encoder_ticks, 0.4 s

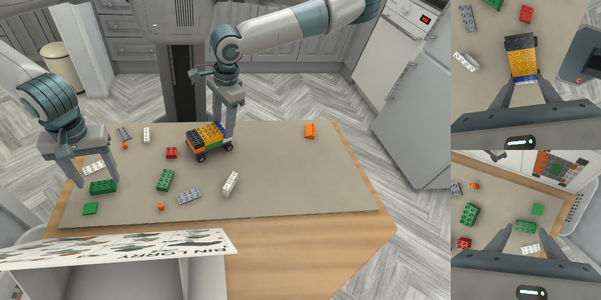R joints 96 31 -107 88 -84 76 46, 671 -183 56, 0 0 -100, 16 -99 0, 76. L joints 101 37 -108 121 -88 76 18, 505 155 80, 0 0 -100, -90 -43 0, 62. Torso joints 567. Base. Camera 1064 92 594, -67 9 -74, 8 100 5
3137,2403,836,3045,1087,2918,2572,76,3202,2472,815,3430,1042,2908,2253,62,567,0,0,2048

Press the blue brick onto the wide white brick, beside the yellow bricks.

3114,2400,829,3040,1069,2898,2575,76,3202,2473,815,3430,1042,2907,2253,52,568,0,0,2048
